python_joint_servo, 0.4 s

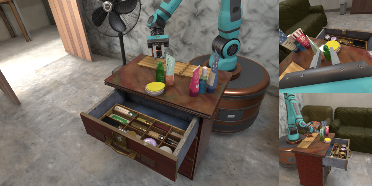R joints 25 3 134 80 60 49, 627 -53 752, 56 68 -47, 77 -64 0, 28. Camera 1217 555 1152, -47 -65 -59, -77 63 -8
arm.servo_j([0.434, 0.054, 2.340, 1.393, 1.047, 0.859])
arm.gripper.move(0.028)

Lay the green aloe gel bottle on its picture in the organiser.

arm.servo_j([0.375, 0.092, 2.337, 1.451, 1.006, 0.817])
